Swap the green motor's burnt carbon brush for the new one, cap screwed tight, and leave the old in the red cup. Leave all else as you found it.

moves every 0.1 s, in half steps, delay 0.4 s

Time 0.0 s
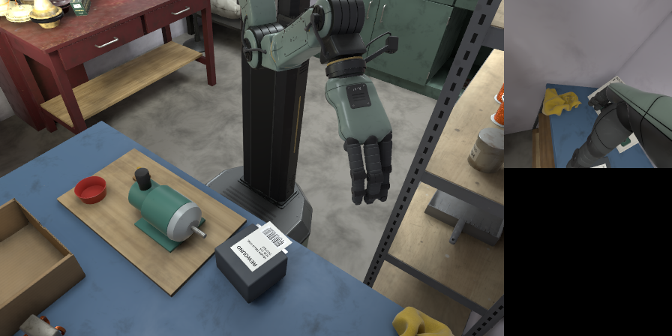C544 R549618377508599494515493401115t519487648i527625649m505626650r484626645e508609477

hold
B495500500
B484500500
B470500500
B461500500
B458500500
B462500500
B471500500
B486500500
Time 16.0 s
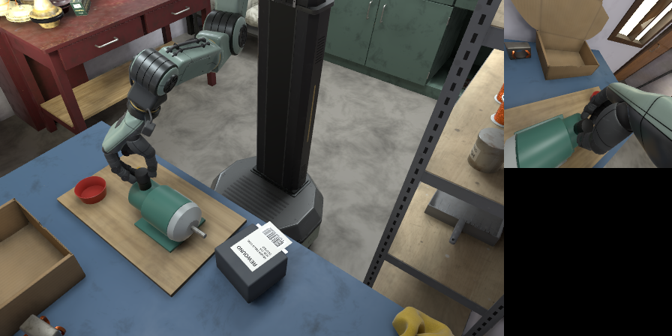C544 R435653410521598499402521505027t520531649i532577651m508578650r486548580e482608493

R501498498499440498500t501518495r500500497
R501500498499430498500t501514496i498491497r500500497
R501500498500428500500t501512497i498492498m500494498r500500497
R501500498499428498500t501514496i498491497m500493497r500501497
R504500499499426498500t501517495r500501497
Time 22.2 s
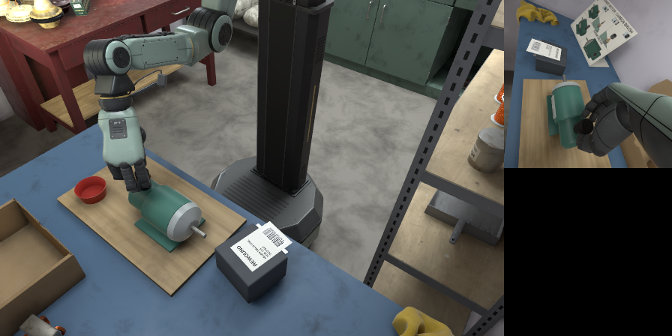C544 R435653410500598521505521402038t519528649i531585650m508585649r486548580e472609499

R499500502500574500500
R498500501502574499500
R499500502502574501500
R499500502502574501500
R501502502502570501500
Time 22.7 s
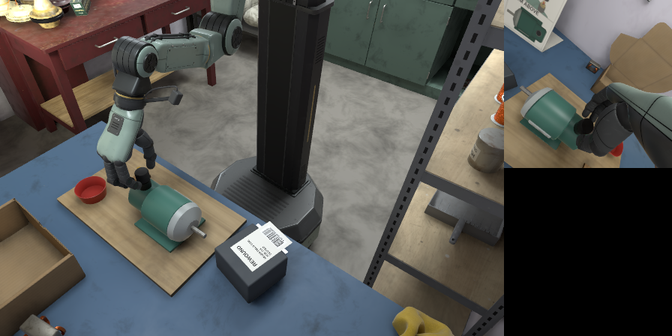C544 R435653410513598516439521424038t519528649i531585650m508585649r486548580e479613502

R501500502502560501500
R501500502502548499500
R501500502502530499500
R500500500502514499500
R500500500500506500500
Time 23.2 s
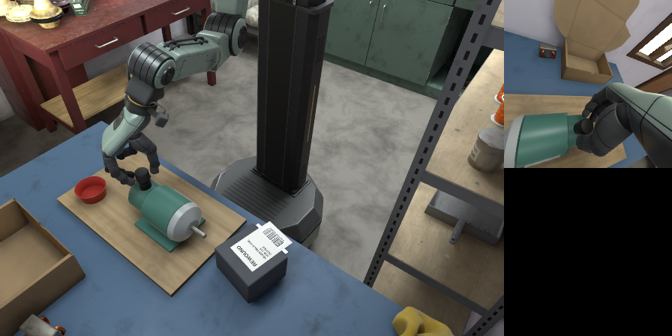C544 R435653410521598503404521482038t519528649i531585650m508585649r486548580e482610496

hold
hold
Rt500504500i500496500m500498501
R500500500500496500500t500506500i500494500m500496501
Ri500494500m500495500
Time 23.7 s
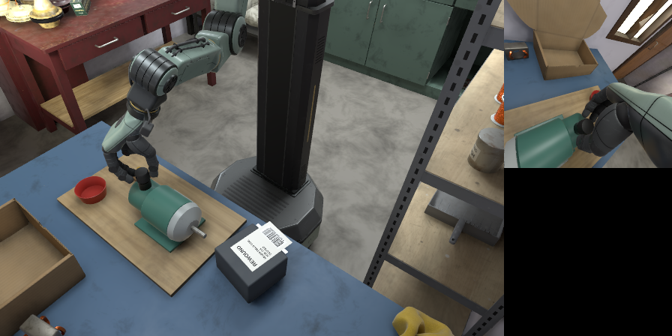C544 R435653410521598498403521508038t519528649i531585650m508585649r486548580e482608492

R500500500500496500500t500505500i500494500m500494500
Rt500499500i500494500m500494500
R500500500500496500500t500501499i500498499m500499499
R500500500500490500500t501509498i499495498m500497498r500500498
R502500499500484500500t501518495i498493497m500495497r500500496
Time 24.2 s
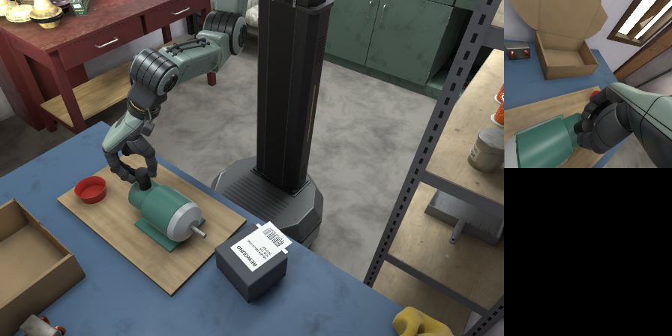C544 R435653410521598499402521506028t519532649i531579650m508580650r486548580e482608493

R502500499500468500500t501521494i498490497m499492497
R502498499500452500500r500500496
R499498498500440500500t501518495r500500497
R499500498499430498500m500491497r500500497
R502498499499426498500m500492497r500501497
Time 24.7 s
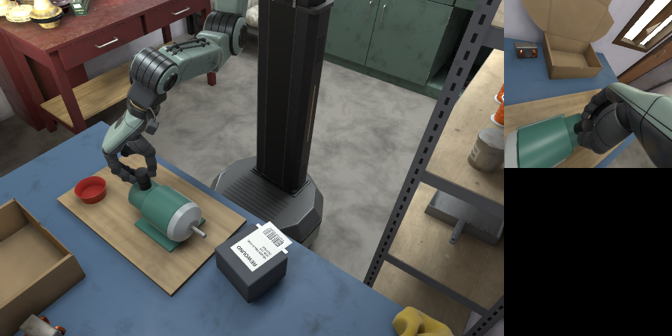C544 R435653410521598501402521495025t520534648i531577650m508578650r486548577e482609494

R502498499499426498500
R502500499499428498500r500501497
R502498499499428498500
R502498499499426498500r500501497
R502500499499426498500
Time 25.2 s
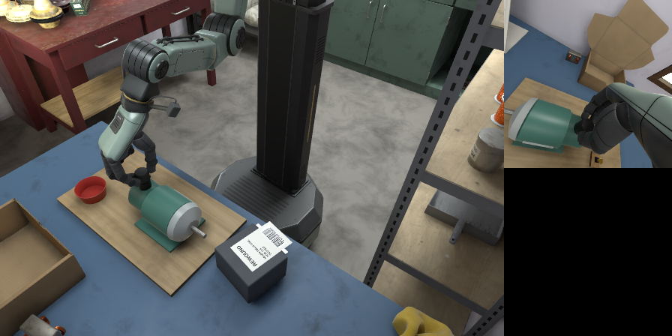C544 R435653410516598514424521438024t519534648i531577650m508578650r486549572e481612500

R502498499499426498500
R502498501499426498500r500501499
R502498501499428498500
R502498501500428500500
R502498501502428499500
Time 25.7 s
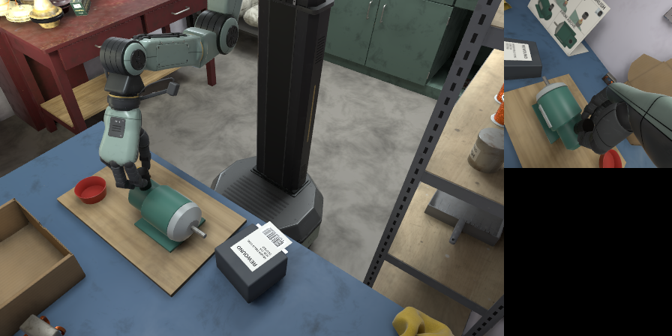C544 R435653410503598521483521404024t519534648i531577650m508578649r486550568e476611501

R502498501502428499500
R502500501501426498500
R502498501501426498500
R502498501500428500500
R502498501500428500500
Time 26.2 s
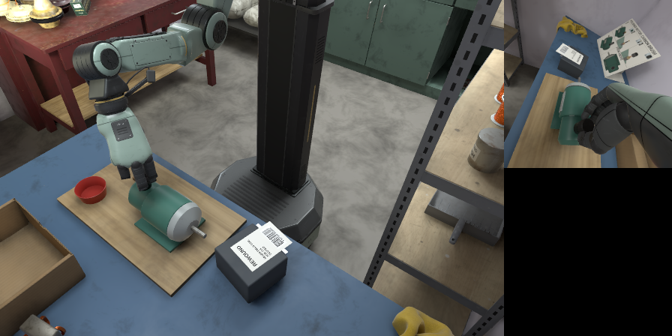C544 R436653410489598518550521416024t519534648i531577650m508578649r486551568e468605496

R501498502502428499500
R501498502502428499500
R501498502501426502500
R501498504501426502500
R501498502501428502500
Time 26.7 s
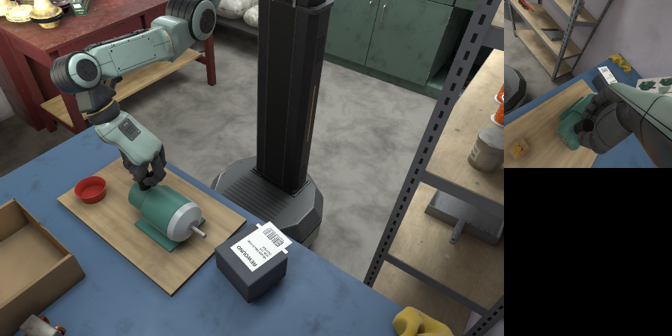C544 R436653410481598506593520469024t519534648i531577650m508578649r486551568e462594486

R501498502500430500500
R501498502500436500500
R501498502502444501500
R501498502502462501500
R501498502501478502500
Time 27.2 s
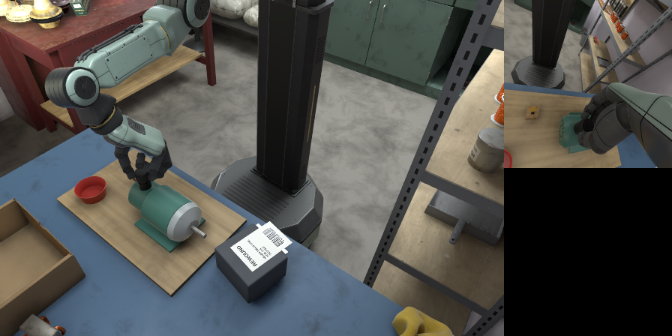C544 R435653410481598492591521537024t519534648i531577650m508578649r486551568e461581475

hold
hold
Rt500514496i499493498m500494498
R502500499501504502500t500505499i500498499m500498499
R502500499501506502500t500499500i500501500m500501500
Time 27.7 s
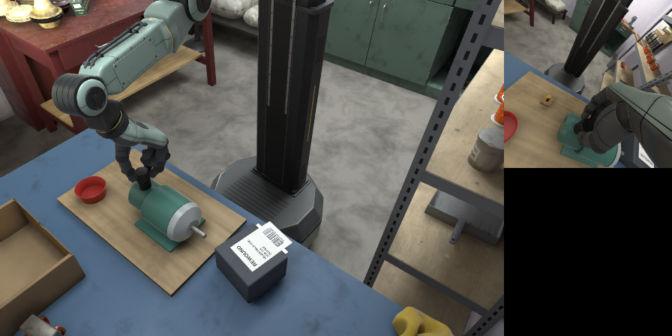C544 R435653411486598486570520568024t519534648i531577650m508578649r486551568e463576470

R502498499499508502500
R502500499498516501500i500501500m500501500
R500500500500526500500t500500499i500501500m500502500
R500500500500540500500t500498500i500503500m500504500
R502500499500554500500t500496500i500506500m500504500r500499503
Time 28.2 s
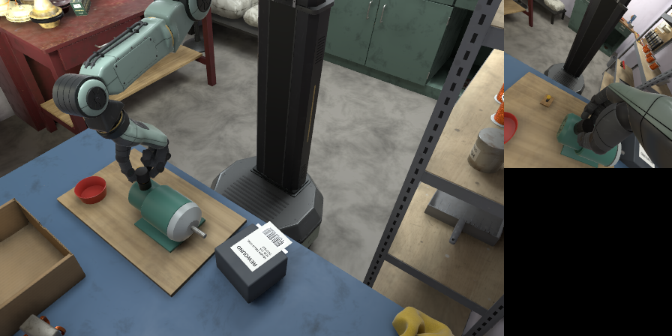C544 R436653410485598486572520567027t519532649i531578650m508579649r486551568e463575470

R502500499500566500500i500505500m500503500r500498507
R499500498500574500500r500497508
R499502496500578500500r500498508
R499500496498578501500t501500500m500501500
R499500498498578501500r500500503
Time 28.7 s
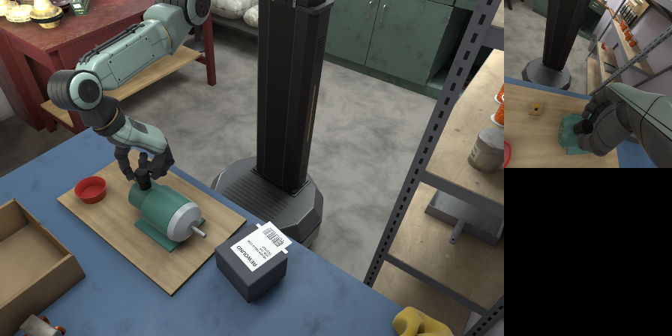C544 R436653410480598493591521535035t519529648i531582650m508583649r486551569e461579473

R499500498498578499500
R498500499498578501500r500500501
R498502499500578500500
R498502499500578500500
R497500497498578501500
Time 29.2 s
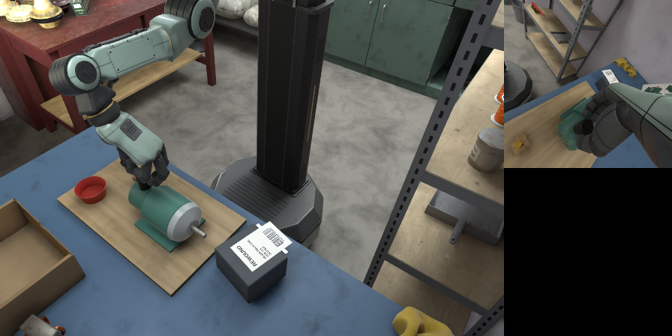C544 R436653410481598509590521463037t520528648i531584650m508584649r486548579e462592484

R499500498498578501500
R498500501500578500500
R498500499501576502500
R498502499501574502500
R498502501500574500500
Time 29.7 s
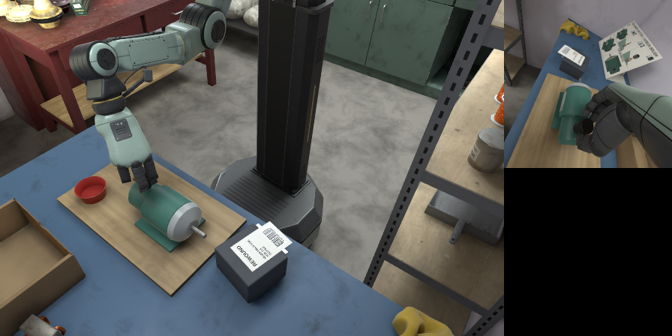C544 R435653410492598519540521411038t520528648i531584650m508584649r486548579e468604495

R498500501501574502500
R498500501501574502500
R499502502501574502500
R498500501501574502500
R498500501500574500500
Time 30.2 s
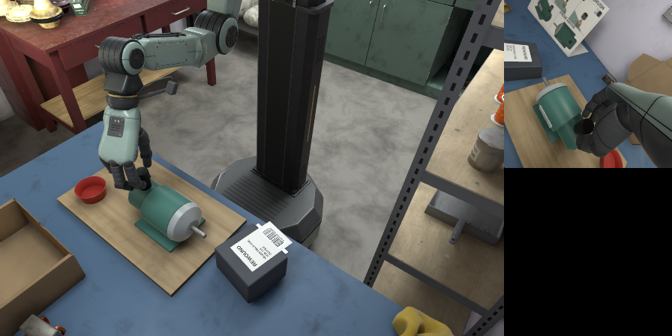C544 R435653410508598520469521407038t520528648i531584650m508584649r486548579e475611501

R499500502502574499500
R499500502502574501500
R501500502502568501500
R501500502502560499500
R501500502502546499500
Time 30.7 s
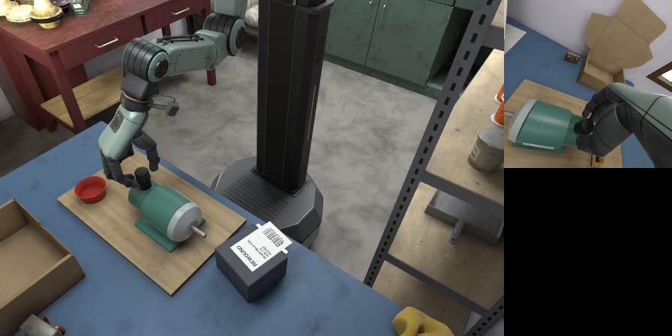C544 R435653410519598510415521451038t520528648i531584650m508584649r486548579e481612500

R499500502502528501500
R500498500502514501500
hold
R500500500500500500500
hold
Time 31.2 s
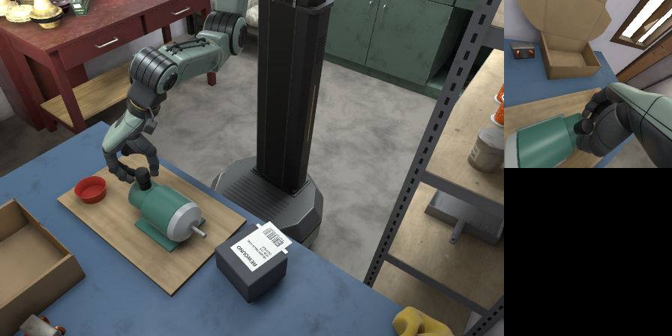C544 R435653410521598499402521504038t520528648i531584650m508584649r486548579e482608494

hold
Rt500503500i500497500m500497500
R500500500500498500500t500504500i500495500m500496500
R500500500500496500500t500504500i500495500m500496500
R500500500500496500500t500504500i500495500m500496500
R500500500500496500500i500495500m500496500
R500500500500496500500t499499500i500498500m500496500
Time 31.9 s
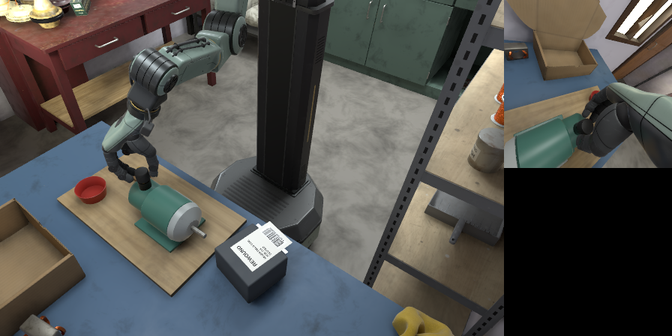C544 R435653410521598499402521508036t520528648i531584650m508584649r486548579e482608492

R500500500500492500500t499500500m501500500
R502500499500484500500t500508498i499496499m500498499r500500499
R502500499500468500500t501516496i499493498m500495498r500500496
R502500499499452498500t502519495i498490497m499492497
R501500498499438498500r500500496
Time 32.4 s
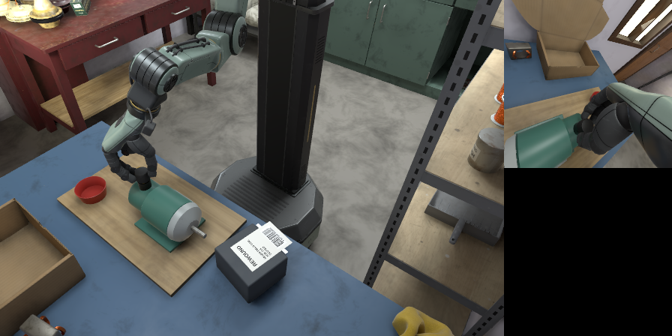C544 R435653410521598499402521504027t520531649i531578650m508578650r486548579e482608493

R501500498500430500500t501517496i498489497m500491497r500500497
R501500498500428500500r500500497
R502500499499428498500r500501497
R504500499499428498500t500517495r500501497
R504500499499426498500
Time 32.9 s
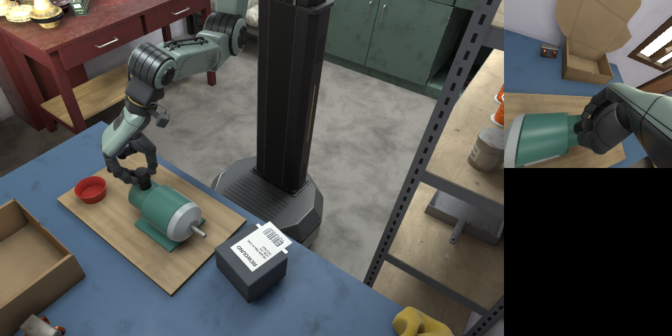C544 R435653410520598507408521468024t520534648i531577650m507578649r486548575e481611497

R504500499499426498500i499490497r500501497
R504500501499428498500
R504500501499428498500
R502500501499428498500r500502499
R502500501501428498500
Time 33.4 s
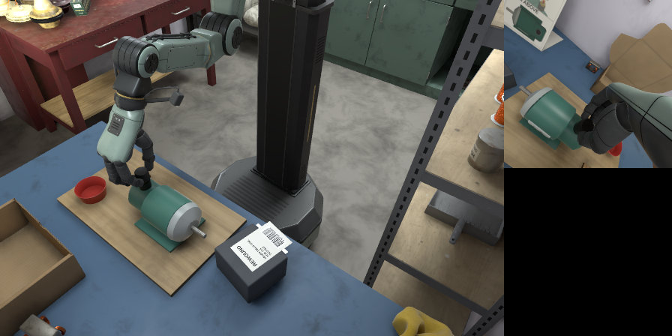C544 R435653410510598519450521416024t520534648i531577650m508577650r486549571e478612501

R502500501501426498500
R503500503502426499500
R503500503500428500500
R503500503502428499500
R503500503502428499500
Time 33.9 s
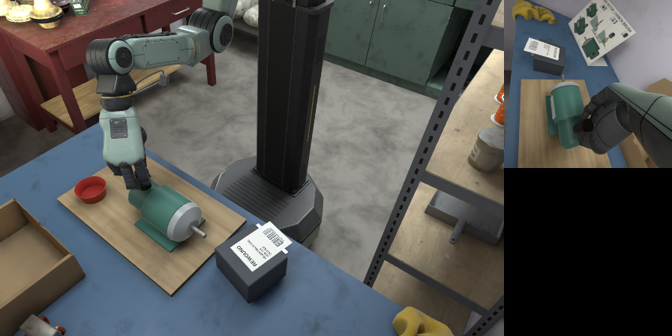C544 R435653410496598520517521404024t519534648i531576650m508577650r486551568e471608498

R503500503502428499500
R501500504502428499500
R501500504502426499500
R501500504500426500500
R499500504500428500500
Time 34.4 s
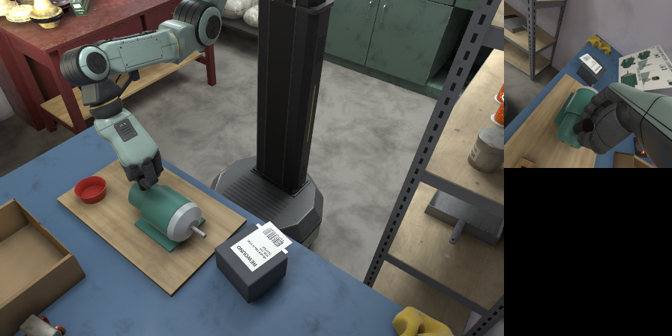C544 R436653410483598513576521438024t519534648i531576650m508577649r486552568e464599490

R499500504502428501500
R499500502502428501500
R499500502500428500500t502516496i499492498m500493497r500500499
R499498502500436500500t502518495m500492497
R499498502501446502500
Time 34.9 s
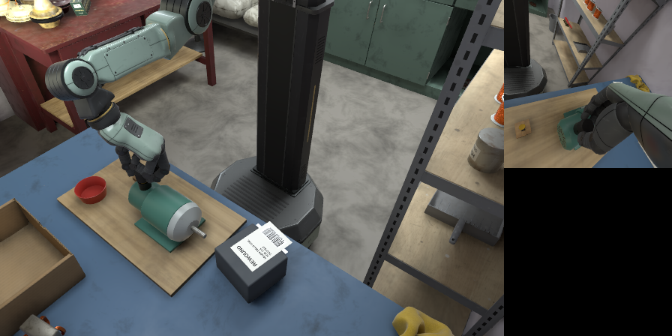C544 R436653410480598498598520503024t519533648i531576650m508577649r486552568e461586479

R499500502501462502500t501515496i498493498m500494498
R500500500501480502500t501512497i498494498m500495498
R500500500501492502500t501513497
hold
R500500500500500500500t500513497
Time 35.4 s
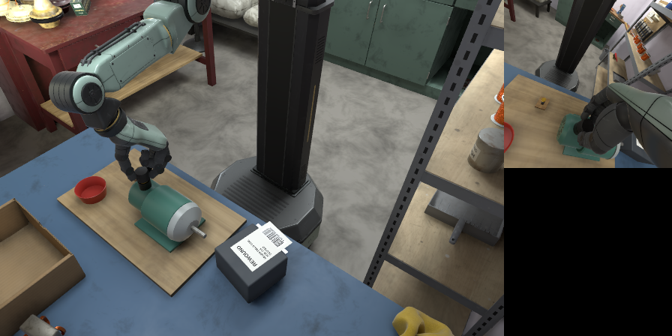C544 R436653411485598487577520561024t519533648i531576650m508577649r486552567e462577471

hold
hold
Rt500510498i500495499m500496499
R500500500500502500500t500503500i500498500m500499500
R500500500500506500500t500499500i500501500m500501500
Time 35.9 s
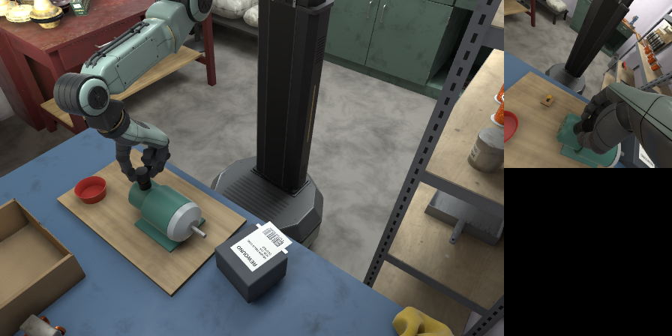C544 R436653411485598486570520568024t520533648i530576650m508577649r486552567e463576470

R500500500500508500500
R500500500500514500500i499501500m500501500
R500500500500526500500t500499500i500501500m500501500
R501500498500540500500t500497500i500503500m500503500
R501500498500554500500t501496500i500507500m500506500r500499504
R501500498500566500500i500507500m500505500r500497507
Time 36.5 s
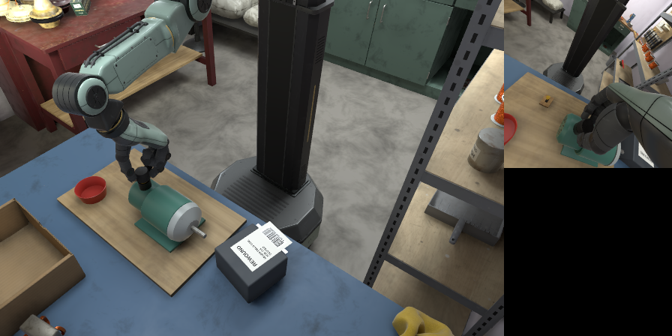C544 R436653411485598486573520566027t519531649i531577650m508578649r486552567e463576470

R499500498498574501500t500499500i500504500r500497509
R499500498498578501500t500501500r500498508
R500502500500578500500i500499500
R499502498500578500500r500500503
R499500496498578501500
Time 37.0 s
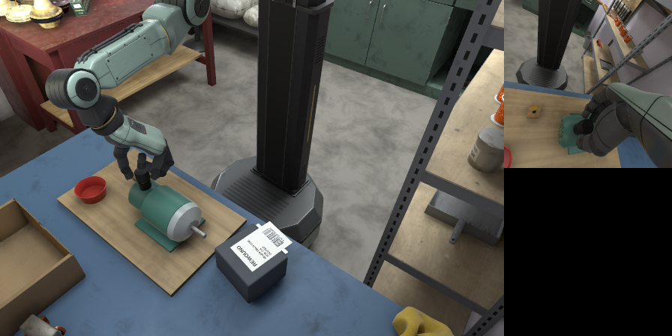C544 R436653410480598495594520528037t520527649i531584650m508584649r486550571e461581474

R499500498498578501500
R499500498498578501500
R498500499500578500500
R498502499500578500500
R498502499498578501500
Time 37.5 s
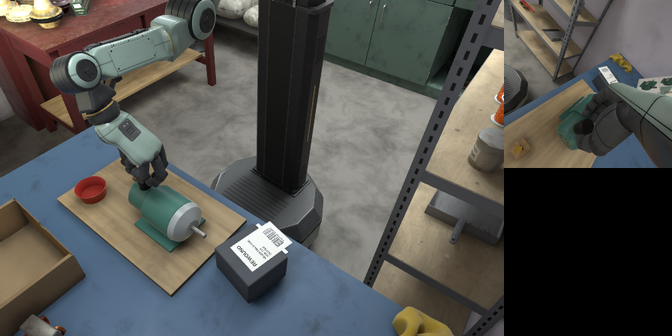C544 R436653410481598510587521456037t520528649i531584650m508584649r486548579e463595486

R499500498498576501500
R499500498500574500500
R498500501501574502500
R496500501501574502500
R498502501500574500500
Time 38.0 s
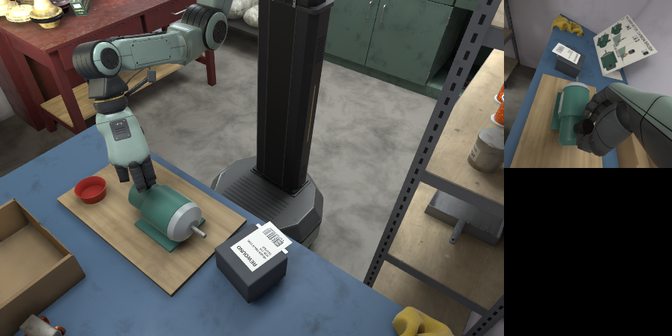C544 R435653410493598520532521408037t520528649i531584650m508584649r486548579e469606497

R498500501500574500500
R499500502501574502500
R498500501501574502500
R498502501502574501500
R499500502502574501500
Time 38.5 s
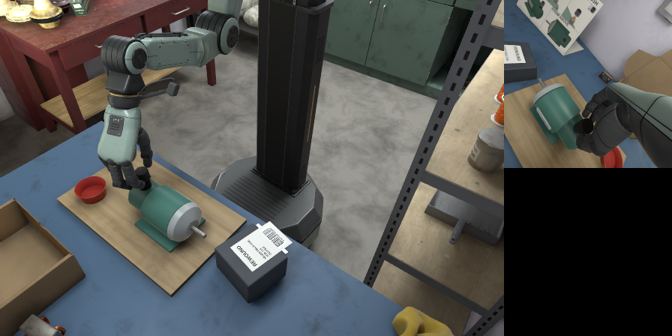C544 R435653410509598519463521410037t520528649i531584650m508584649r486548579e477612502

R499500502502574501500
R501502502502570499500
R501500502502560499500
R501500502502546501500
R501500502501528502500
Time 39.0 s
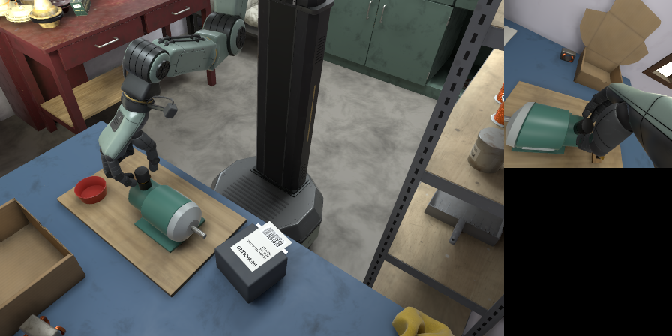C544 R435653410519598509412521457037t520528649i531584650m508584649r486548579e481612499

R501500502500514500500
hold
R500498500
hold
hold
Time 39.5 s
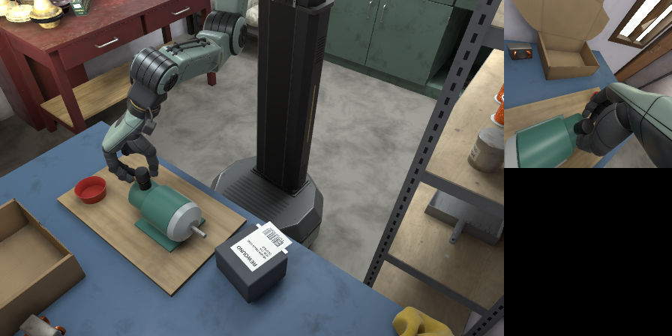C544 R435653410520598498402521506037t520528649i531584650m508584649r486548579e482608493

Rt500504500i500496500m500497500
R500500500500498500500t500505500i500495500m500496500
R500500500500496500500t500505500i500494500m500496500
R500500500500496500500t500505500i500494500m500496500
Rt499500500i500494500m500496500
R500500500500496500500i500500499m500496501
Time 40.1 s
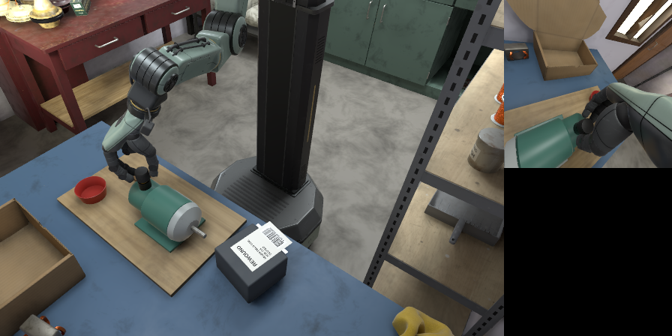C544 R435653410521598498402521508036t520529649i531583650m508584649r486548579e482608493

R500500500500490500500t500506499i499497499m500499500
R502500499500484500500t501514497i499494498m500497498r500500497
R502500499500468500500t501516496i499492498m500496497r500500496
R500500500500452500500
R499500498500438500500t501515496i499491498m500494498r500500497
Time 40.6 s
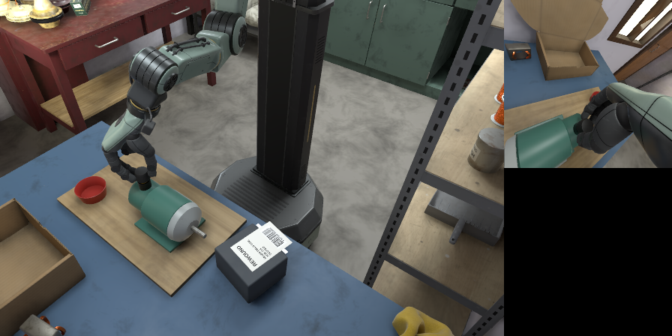C544 R435653410521598499402521504027t520531649i531578651m508578650r486548579e482608493

R501500498499430498500t501516496i499490498m500493498r500500497
R501498498499428498500t501518495i498489497m500492497r500500497
R501500498499428498500t502519495m499491497r500501497
R502500499500428500500t502519494i498489497r500501497
R502498499500426500500r500501497
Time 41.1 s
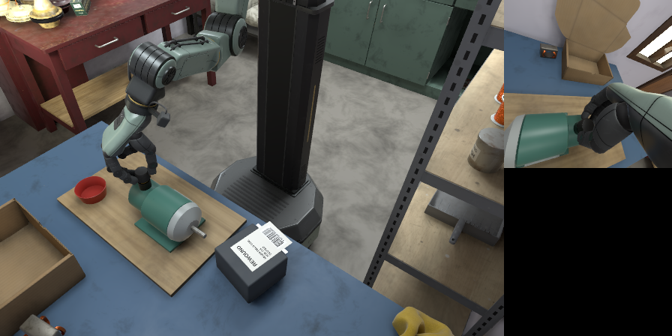C544 R435653410519598507407520468025t520534649i531578650m508579649r487548575e482611497

R502498499499426498500
R502498499499428498500r500501498
R502498501499428498500
R502498501499426498500
R502498501501426498500r500502499
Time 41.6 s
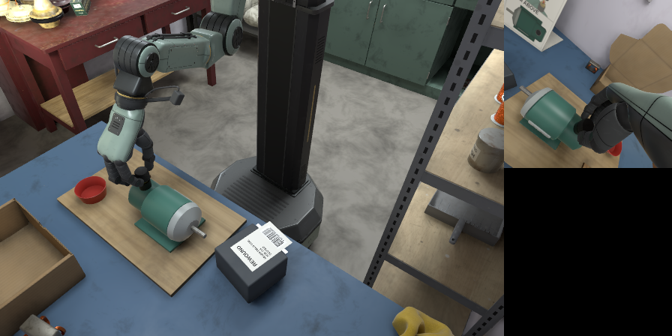C544 R435653410510598519450521416024t520534649i531577650m507578650r486549570e478612501

R502496501502428499500
R502496501502428499500
R502496501502428499500
R502496501500428500500
R502496501500428500500
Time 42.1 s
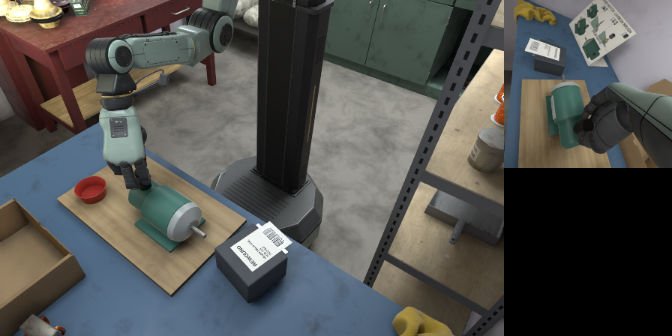C544 R436653410496598520518521404024t520534649i531577650m507578650r486551568e471608499

R502496501502428499500
R503496503502426499500
R501496504502426499500
R501496504500428500500
R501496504500428500500
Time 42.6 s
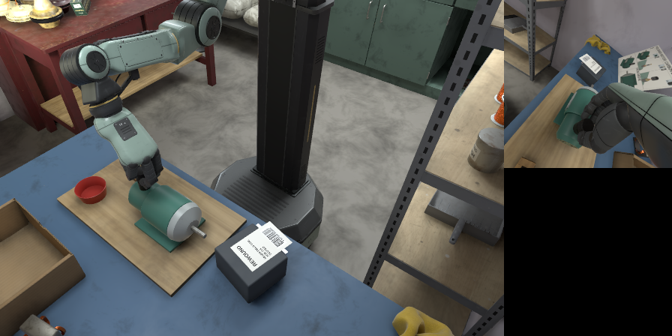C544 R436653410483598513576521438024t520534649i531577650m507578650r486552567e464599490

R501498504501426502500
R501498502501426502500
R499500502502430501500
R499498502502436499500
R499498502500446500500
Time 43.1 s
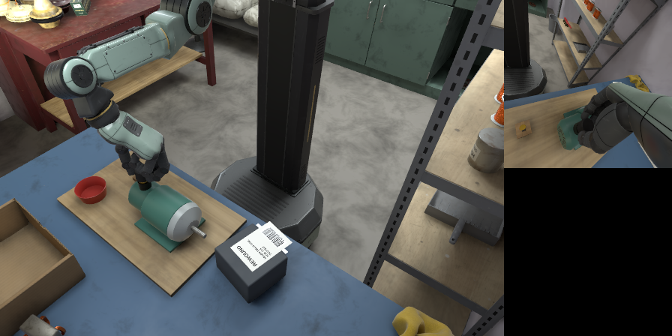C544 R436652411480598499598520503023t519535648i531577650m507578650r486552567e461586479

R499500502501464502500
R501500502501480502500
R500500500501490502500
hold
Rt504518495i498488496
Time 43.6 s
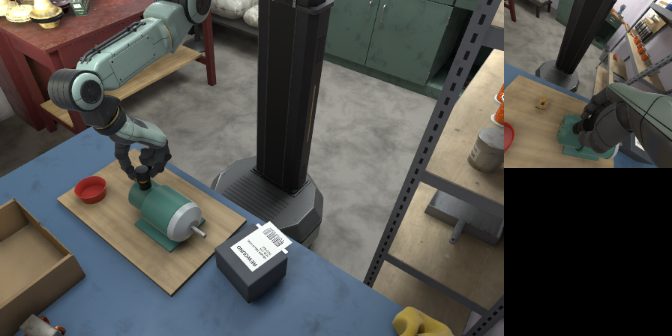C544 R436652410485598487577520561023t519535648i531577650m507578650r486552567e462577471

hold
R500498500500502500500
R500496500500510500500
R500492500500520500500
R500486500500532500500
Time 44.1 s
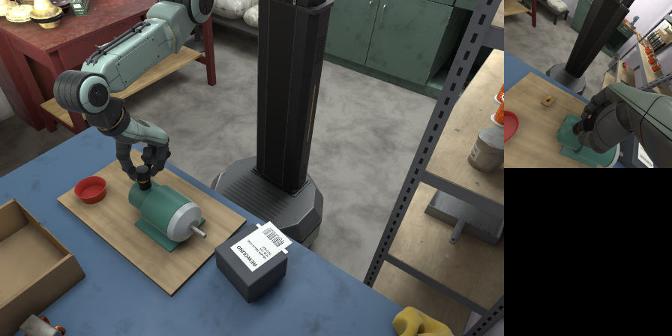C544 R436652411485598485570521569023t519535648i531577650m507578650r486552567e464577470

R500482500500544500500
R499480498499552498500
R497478497499556498500
R491484496499558498500
R484490494499558498500
